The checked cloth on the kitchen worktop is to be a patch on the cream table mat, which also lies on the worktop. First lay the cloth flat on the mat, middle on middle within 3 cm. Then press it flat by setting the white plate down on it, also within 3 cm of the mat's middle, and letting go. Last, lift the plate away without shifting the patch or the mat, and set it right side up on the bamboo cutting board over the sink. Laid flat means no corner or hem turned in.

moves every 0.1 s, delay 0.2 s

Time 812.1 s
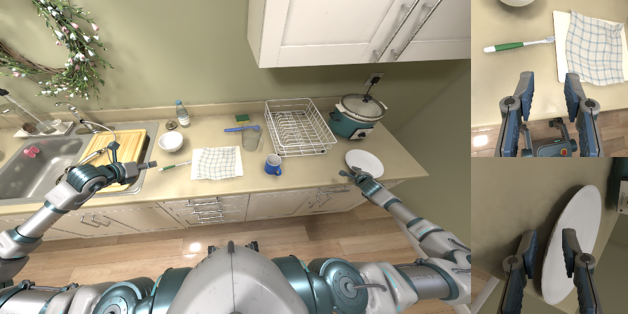C553 R659684361532559574523419554027e639619247 L407636342528569566593464497032e351613239 E495554

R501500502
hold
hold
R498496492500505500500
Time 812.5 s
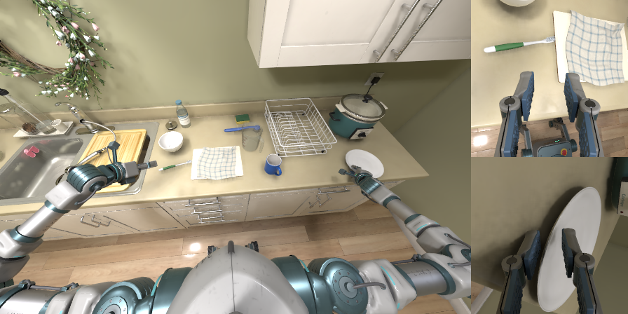C553 R660684363532559574523419554026e639619250 L407636342529569566593464498032e351613239 E495554

R497493484500510500500
R503492481501513500500
R510494482501514500500
R513498488500512500500
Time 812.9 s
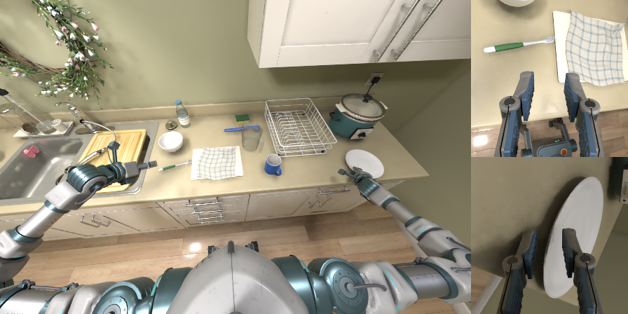C553 R659683358539559571529419552027e638619247 L407636342528569566593464498032e351613238 E495554

R512500495500509499500
R510502502
R509502505
R507501507
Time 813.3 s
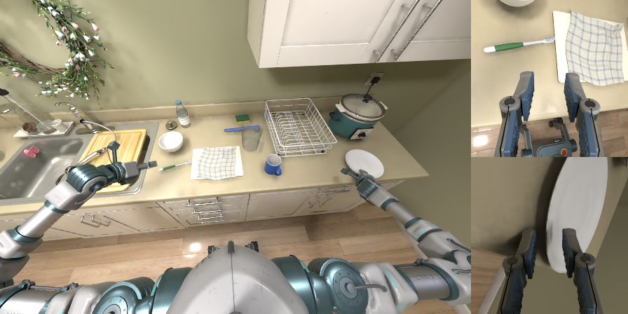C553 R665683355550558564536419546027e638619246 L407636342528569566593464498032e351613239 E495554

R506502507
R504502504
hold
R501500500
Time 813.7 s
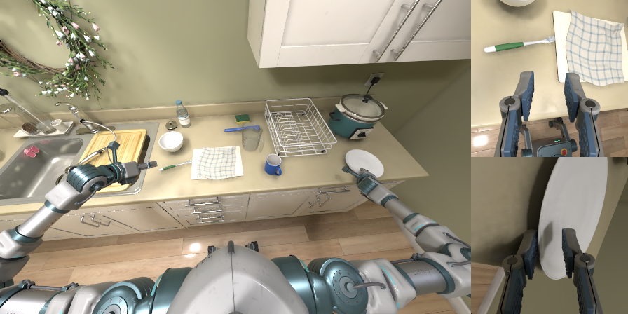C553 R668684358551558564536419546026e639619251 L407636342529569566593464497032e351613239 E495554

hold
R501500500500500500473
R501501500
R500502500
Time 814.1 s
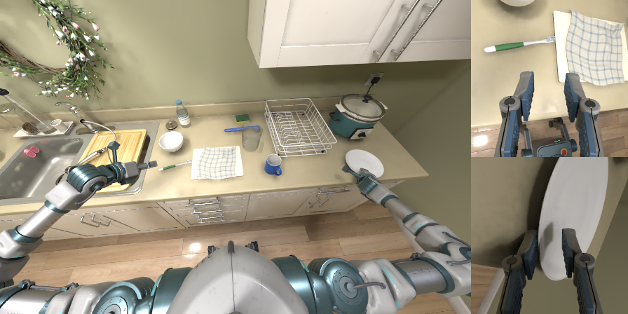C553 R668684358550558564536419546026e639619251 L407636342529569566593464497032e351613239 E495554

R499501498
R498500497
R498500498
hold
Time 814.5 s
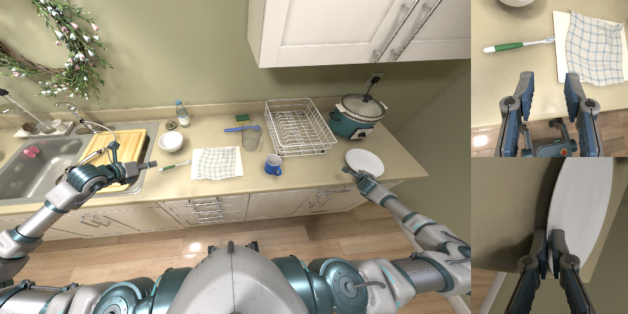C553 R668686358550558564536419546004e638619251 L407636342528569566593464497032e350613239 E495554

hold
R499494499500500499500 L509503506500502501468
R499489499 L520508514501504503500
R499487499501500498500 L529512521502506504500
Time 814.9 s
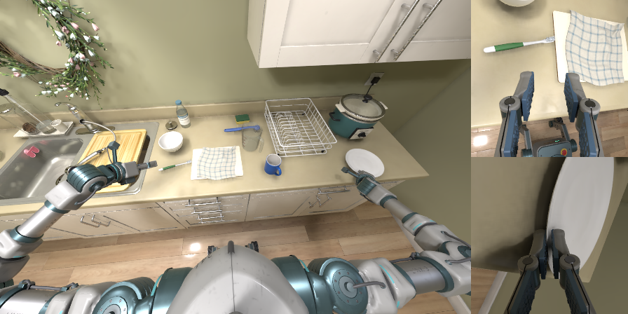C553 R668686358551558564536419545004e638619252 L408636342529569566593464497032e351613239 E495554

R499486499502500498500 L535514525502507504500
R499485499503500498500 L538516527502507504500e510498549
R498485499e499502494 L538516528502507505500
R498485499502499499500 L538515528502508505500
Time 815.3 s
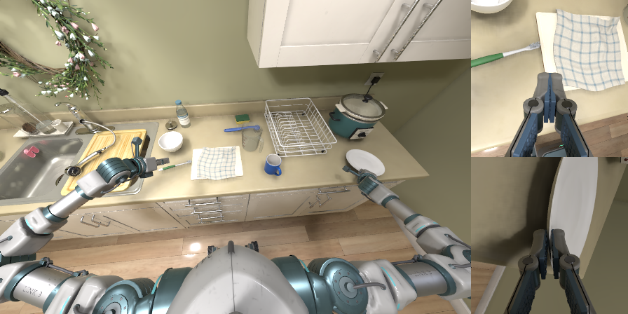C554 R668681357552556564535417544004e638619249 L422642352531570564594470488000e352614254 E495554

R497484498503499498500 L538517527502508505500
R495483497503500497500 L538516527503507505500
R494481497 L538515527503507505500
R492479496502500499500 L538515528503508504500
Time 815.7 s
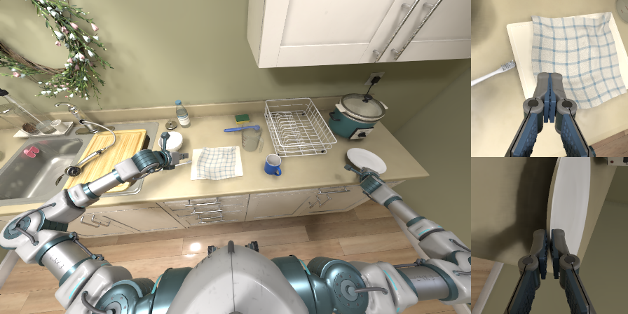C554 R667676357552554566533416543004e638619246 L439651365533571562594478476000e360614275 E495554

R490477495503500499500 L538516528502508504500e532504540
R488476494 L538516528502507505500e536503539
R487475495502500498500e500503493 L538514528503507505500e538505536
R487475495502500498500 L537516527503507505500e539507533
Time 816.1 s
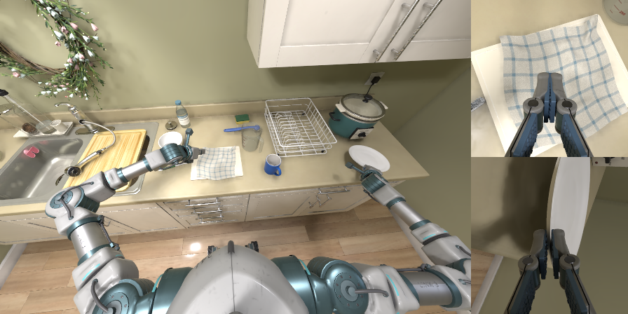C554 R663668355553552567533415541004e638620242 L457658377535572560592485464000e372617293 E495554

R487476494 L537516528503507505500e542508531
R486475494503500498500 L538515528503508505500e545507529
R487475494 L537515527503508504500
R487475495 L535515526503507504500
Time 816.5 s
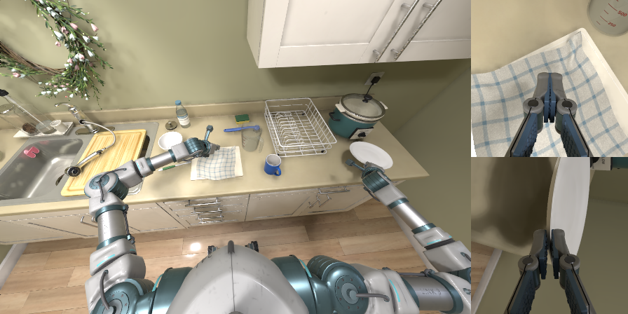C554 R657659353554551567532414540004e637621238 L475667390536573558588493454000e389620307 E495554

R486475495502499499500 L531516524502506504500
R487475494503499498500 L520520517502504503500
R488476494 L510522510
R489478495 L503520505
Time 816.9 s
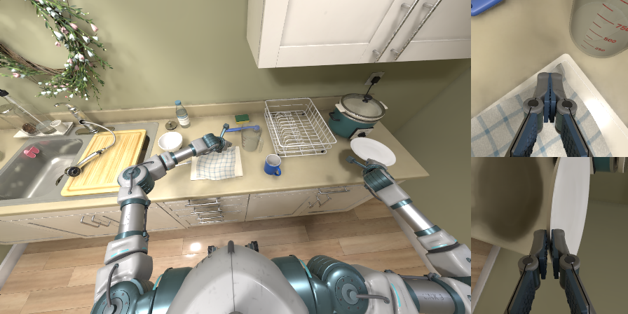C554 R652649351554549568531413539004e637621235 L490675401538574556583499444000e408623316 E495554

R490482496502500498500 L499515502
R492485497 L498512500
R494488497 L498509499
R496492498 L499504498
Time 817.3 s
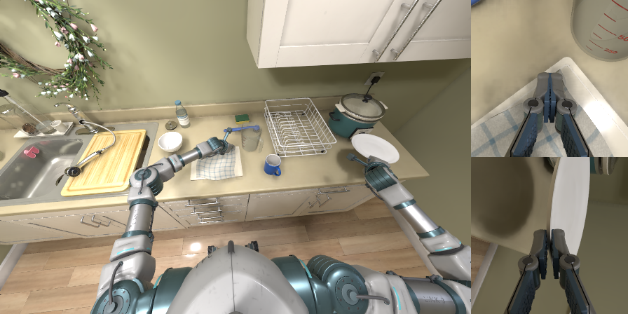C554 R648642350555548569529412538004e637621234 L492684404538573557583500444000e414629317 E495554

R498496498
hold
hold
R485496502502496499500 L497486497
R471495506502491499500 L494471493
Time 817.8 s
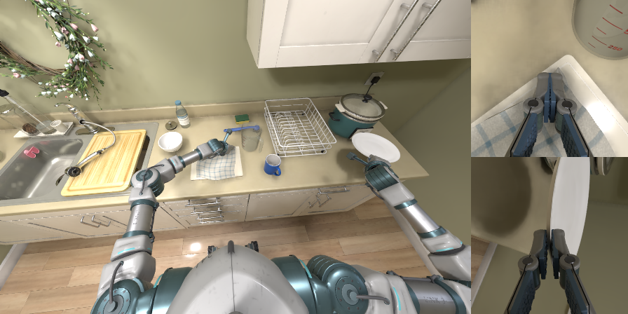C554 R647640350555548569529412538004e637621235 L492685404538573557583500444000e414630317 E495554

R459494508501487499500 L485461487500499499500e480477497
R451493510501485499500 L474462480500497499500
R447492510501484499500e501498513 L464468475500496498500
R446493510501483500500e500499516 L459477471499495497500
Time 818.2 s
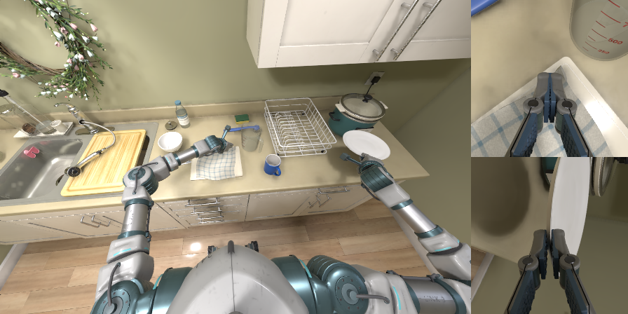C554 R636640352546547575524412540004e637620236 L489676401538573557583500445000e408624316 E495554

R447494510501484500500e501497516 L456481470499495497500
R448495509501484500500e501496517 L456481470500495498500
R448495506501483500500 L457480470500495498500
R448495505501483500500 L457481470500495498500
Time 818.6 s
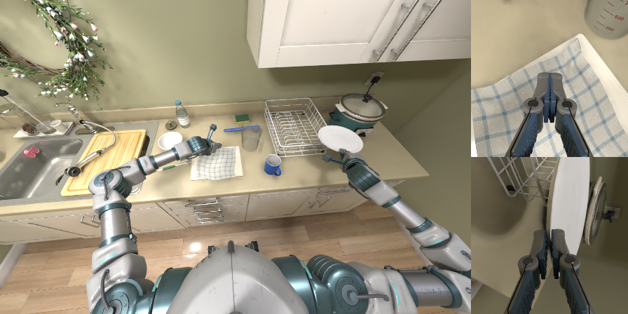C554 R613638358526547584513412545004e638619242 L472664390536571560587497451000e389618307 E495554

R447495503502487500500 L457481470500495498500
R447496501501490500500 L457481470499495497500
R447497500501491500500 L456481471499495497500e471492462
R448496499502493500500 L456481471500494498500e472492459
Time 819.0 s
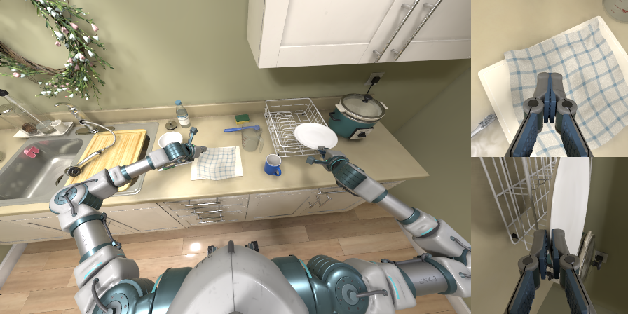C554 R591637361505547588502412547004e638616251 L454656378533570564591495458000e372616293 E495554

R448497496502493500500 L457481470500494498500e475493458
R447498495501492500500e488491538 L457482470500495498500
R447497495501493501500e485487541 L456480470500495498500
R447498493501493501500e480489543 L456480470500495497500
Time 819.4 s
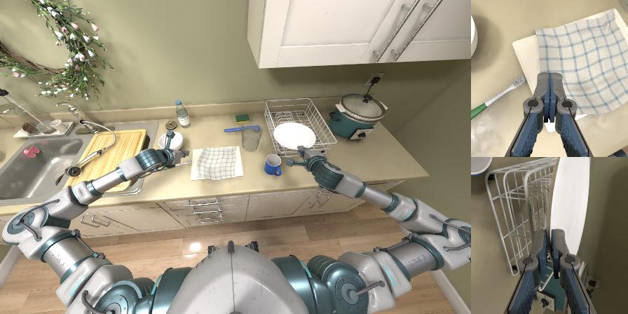C554 R568637361495547588496412547004e635612267 L435648365530569566594492466000e360612274 E495554

R448499493501493500500e477490543 L457482471500495497500
R448498493502493501500 L460482473500495498500
R448498494502493501500 L468486478499496498500
R449499494501492500500 L477489484
